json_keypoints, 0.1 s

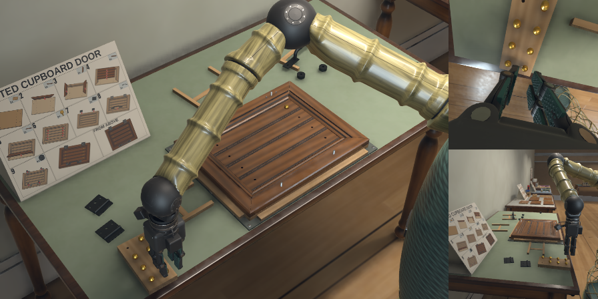R 691 193 76, 0 0 -100, -51 -86 0, 28. Base. Camera 200 982 1361, 29 -65 -70, -91 -41 1
{"arm": {"points": [691.8, 192.6, 196.4, 703.4, 213.2, 76.4, 679.0, 172.3, 76.5]}, "base": [0.0, 0.0, 0.000]}

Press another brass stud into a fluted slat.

{"arm": {"points": [691.4, 191.9, 189.2, 703.6, 213.2, 69.4, 679.2, 172.2, 69.1]}}
